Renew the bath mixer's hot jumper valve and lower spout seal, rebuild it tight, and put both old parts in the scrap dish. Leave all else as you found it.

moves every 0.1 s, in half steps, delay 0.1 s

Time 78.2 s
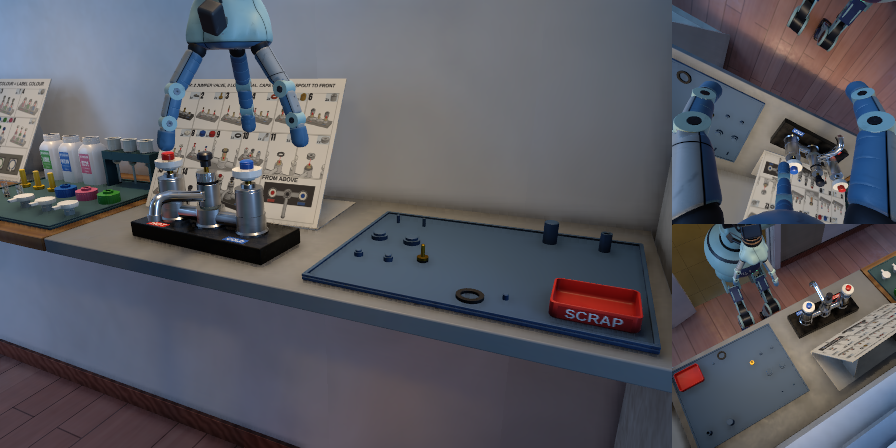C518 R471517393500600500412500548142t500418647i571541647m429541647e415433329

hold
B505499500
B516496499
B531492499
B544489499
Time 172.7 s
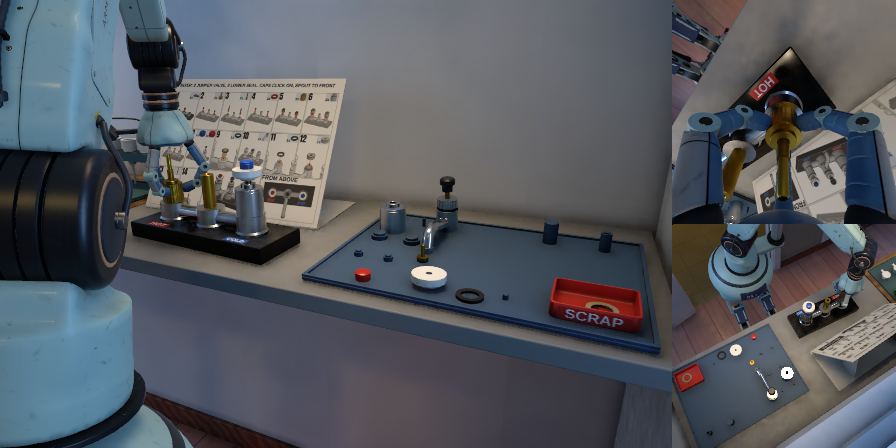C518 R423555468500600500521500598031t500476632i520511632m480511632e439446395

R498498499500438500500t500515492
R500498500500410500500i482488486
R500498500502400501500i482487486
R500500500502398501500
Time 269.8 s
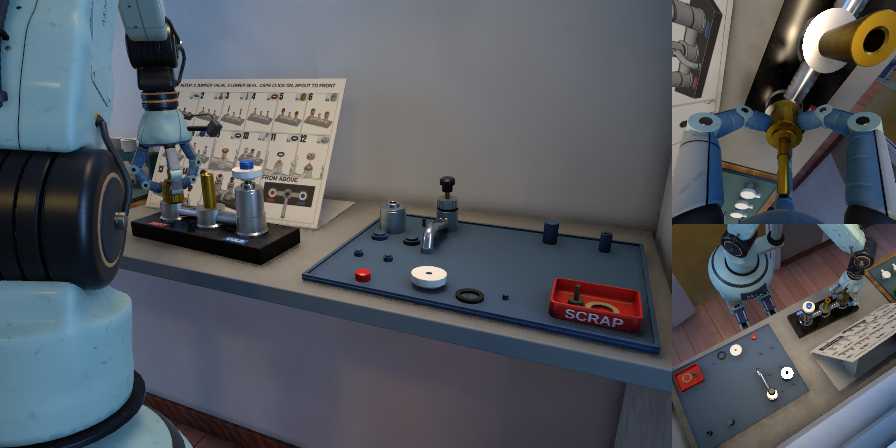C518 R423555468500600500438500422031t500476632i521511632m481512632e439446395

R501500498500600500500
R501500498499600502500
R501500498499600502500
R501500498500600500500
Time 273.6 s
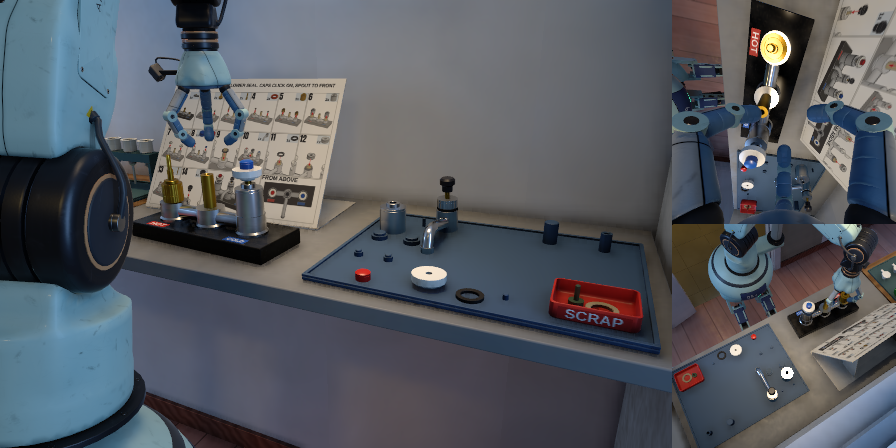C518 R446532466499600500570501571057t500464638i532518638m468518638e445440383

R600512491501466498500
R597512492501464498500
R595512493498464499500
R594512494498464499500
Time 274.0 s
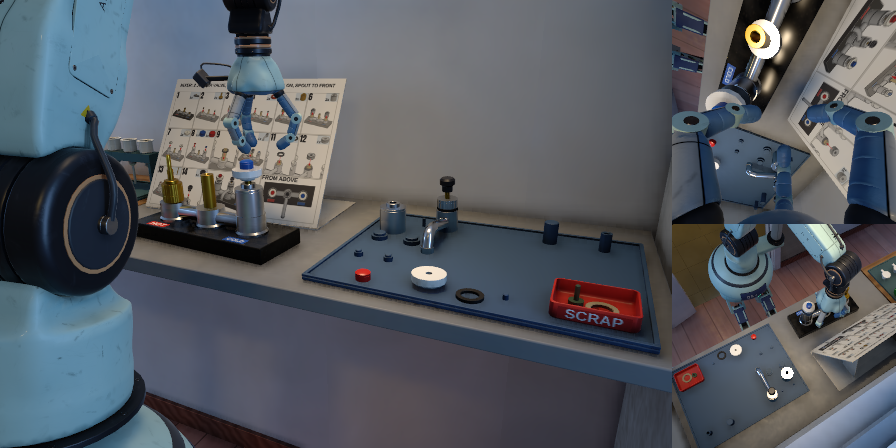C518 R470535464499600500546500589057t500464638i532518638m468518638e451442384

R595512493501464498500
R593512492501466498500
R597512492499464497500
R599512493499464497500
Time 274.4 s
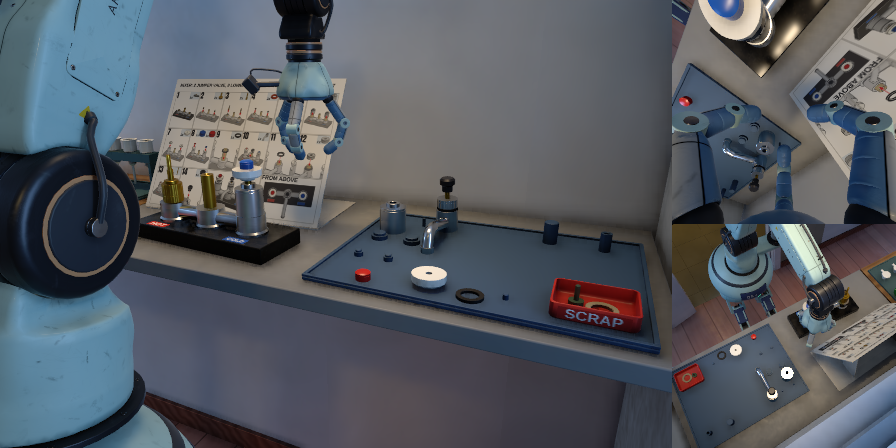C518 R489537462499600500524500597057t500464638i532518638m468518638e455443386

R602514492501466498500
R599520493501468498500
R596526494501470498500
R582536495501474498500
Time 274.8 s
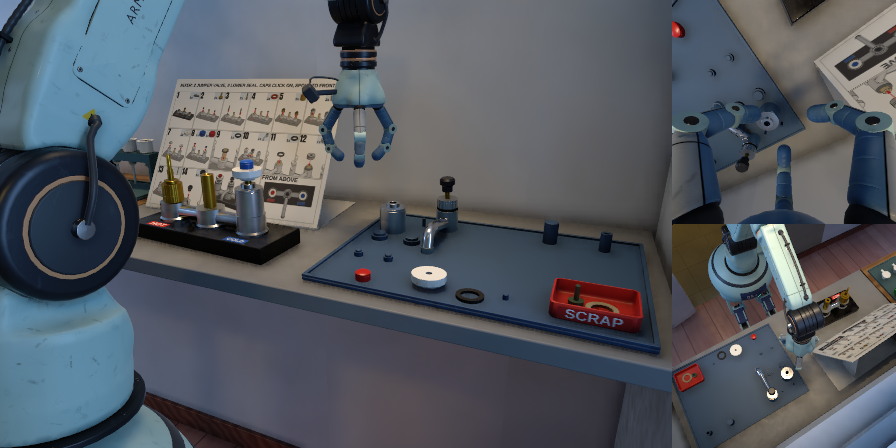C518 R514542460499600500496500600057t500464638i532518638m468518638e466450392

R560542496501480498500
R536542498499486497500
R519540499499492497500
R507532500
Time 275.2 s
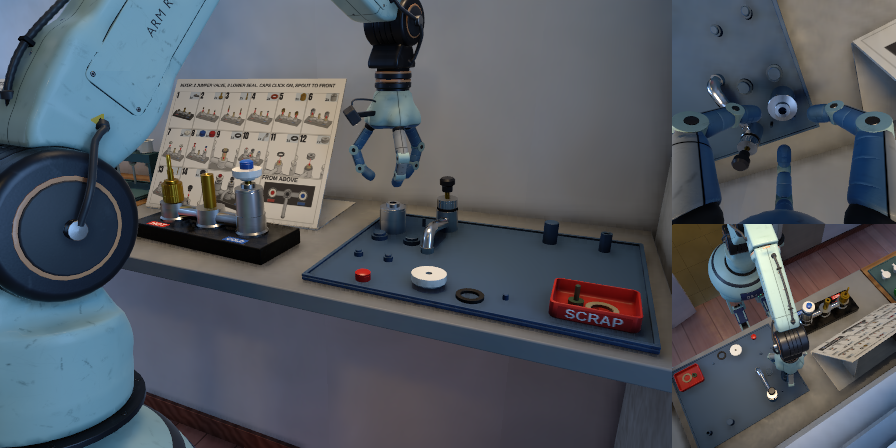C518 R523550459500600500485500599057t500464638i532518638m468518638e472454395

R500520500500498500500
R498510499
hold
hold
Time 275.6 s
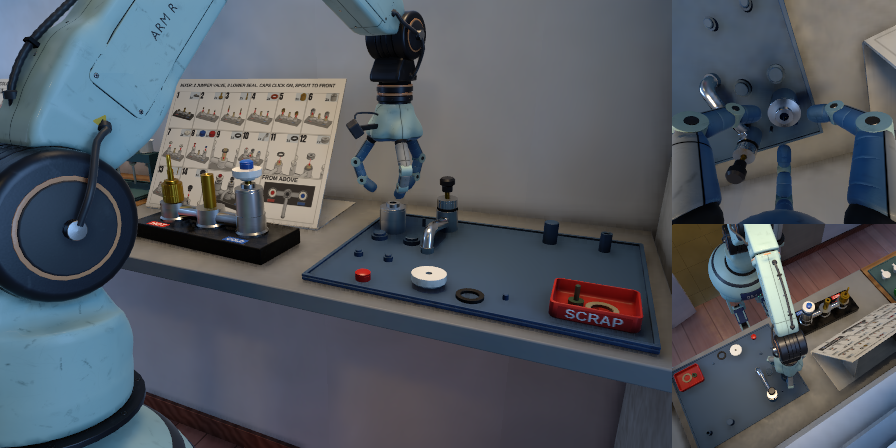C518 R523554459500600500483500599057t500464638i532518638m468518638e473456397

R499512502
R497526501
R497538501
R500542500
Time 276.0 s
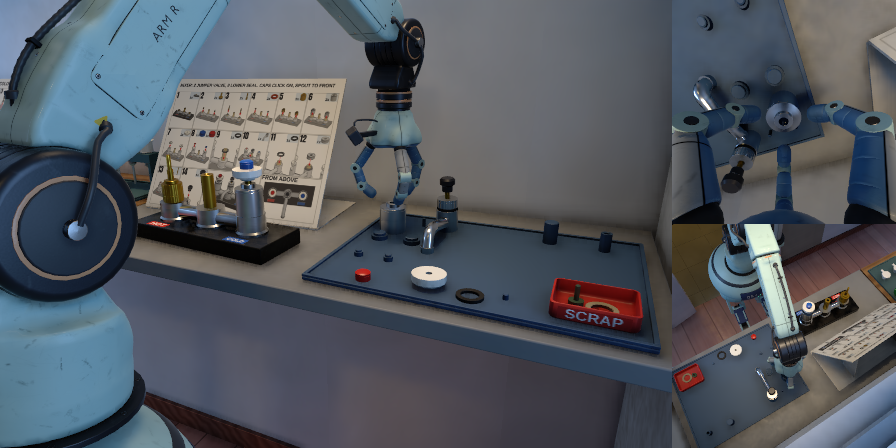C518 R523558459500600500483500599057t500464638i532518638m468518638e473456397

R502536501
R500526500
R500518500
R498512499
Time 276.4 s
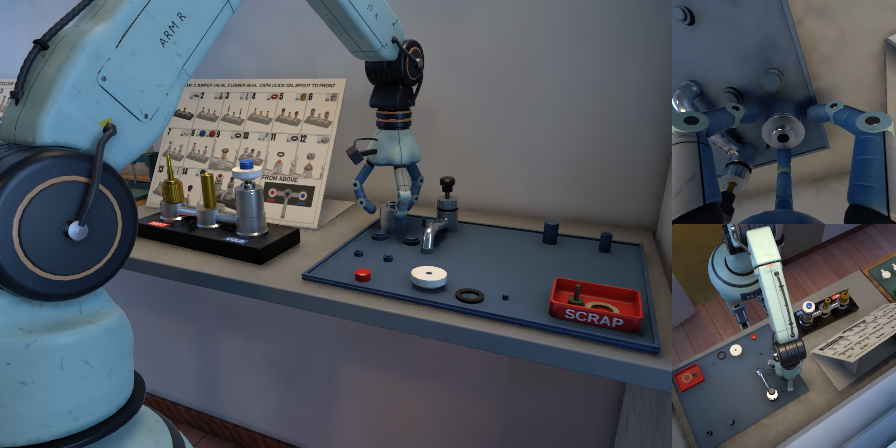C518 R523565459500600500483500599057t500464638i532518638m468518638e475459399

R500506500
hold
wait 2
Rt500504496i496498495m504497495
Rt500505495
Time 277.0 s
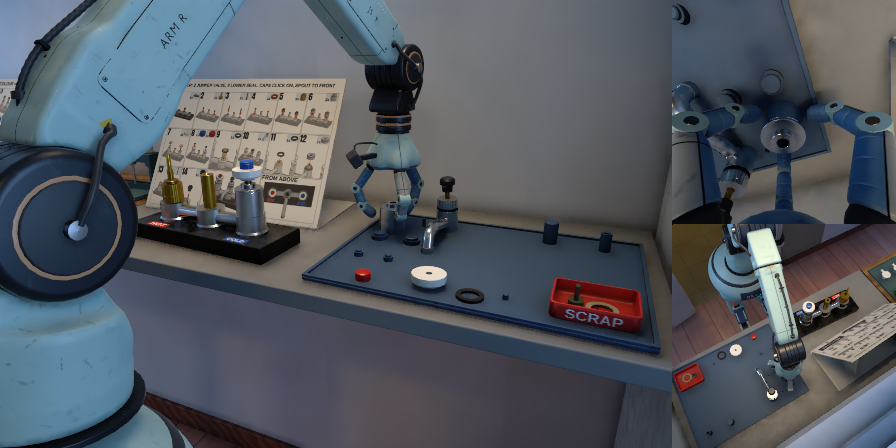C518 R523566459500600500483500599057t500464638i532518638m468518638e475459400

Rt500504495i496498495m504498495
Ri496498498m504498498
Ri496498499m504498499
Rt500501500i496497500m504497500
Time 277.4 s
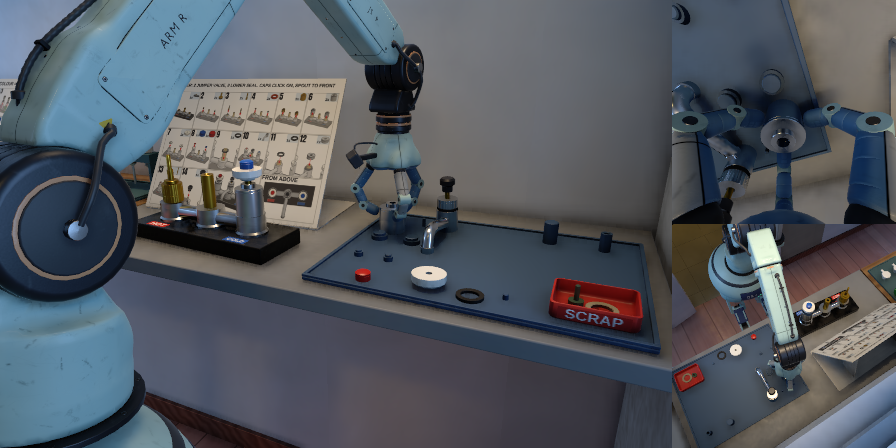C518 R523566459500600500483500599046t500469633i526515633m473515633e475459400

Rt500497504i498499500m500500499
Rt500501502i496498498m504498498
Rt500505499i492496495m508496495
Rt500509496i489494493m512494494
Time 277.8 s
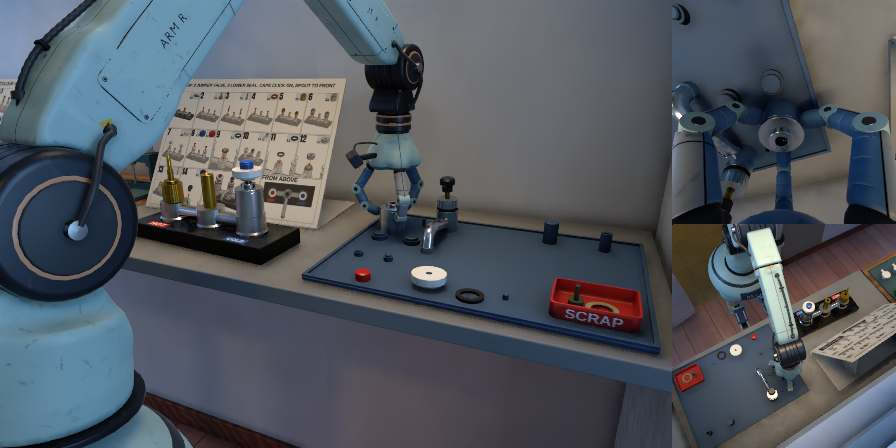C518 R523566459500600500483500599043t500467635i524514632m475514632e475459400

R500492500i490494495m510494495
R500478500t500509495m510494496
R494462499
R484448500
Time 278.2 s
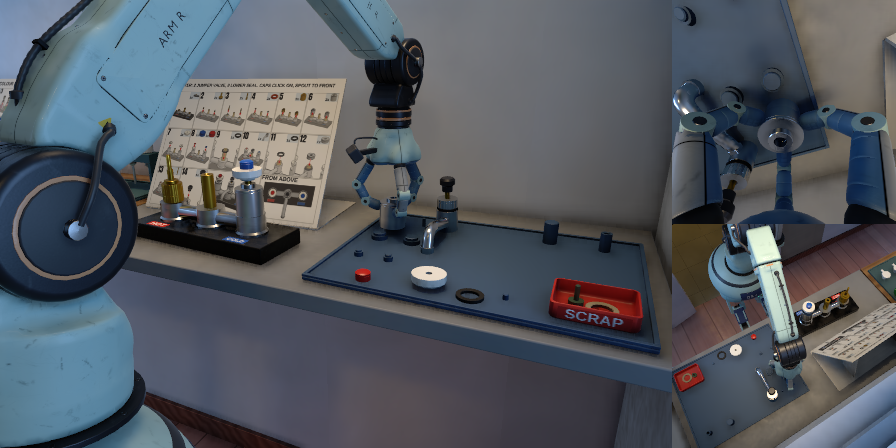C518 R522561459500600500483500599040t500469634i523513631m477514632e474458399

R464440502500496500500t500508496m510493495
R437442505500494500500
R414450508500492500500
R403456508500490500500
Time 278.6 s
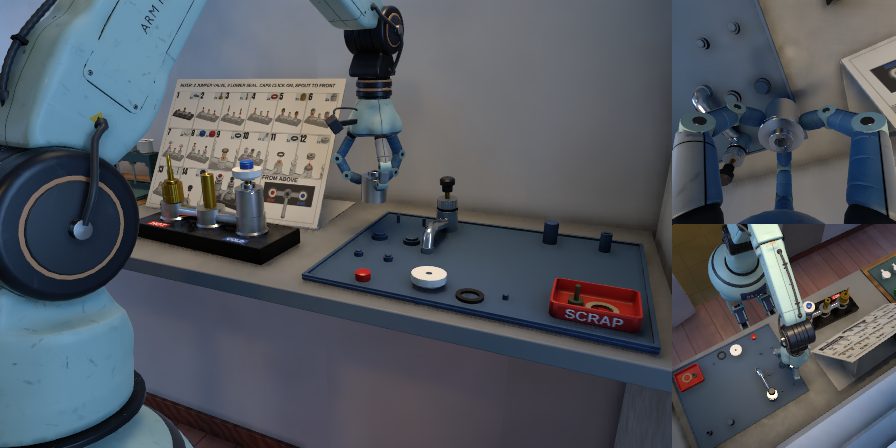C518 R512550460500600500480500598040t500469634i523513631m477514632e468452395

R398460508499490502500
R398462508499490502500
R397462509499488502500
R398464508499488502500
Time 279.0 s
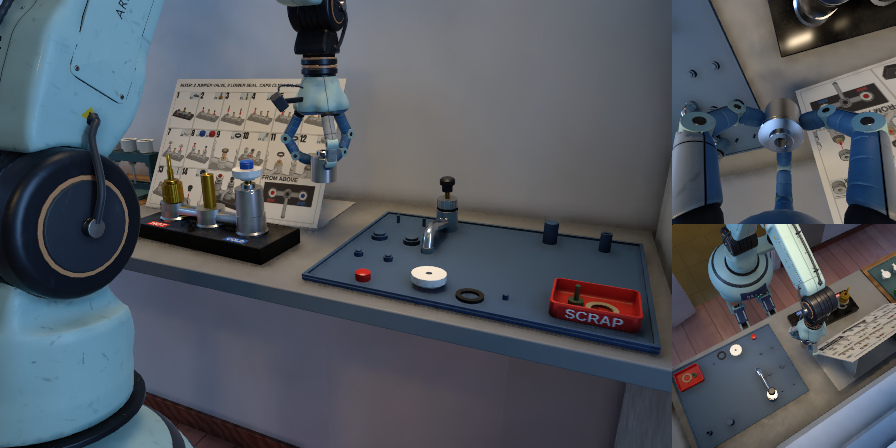C518 R490542462501600500473500596040t500469634i523513631m477514632e458445389

R398464508499488502500
R397464509499488502500
R397462509501488503500
R397462509501488503500
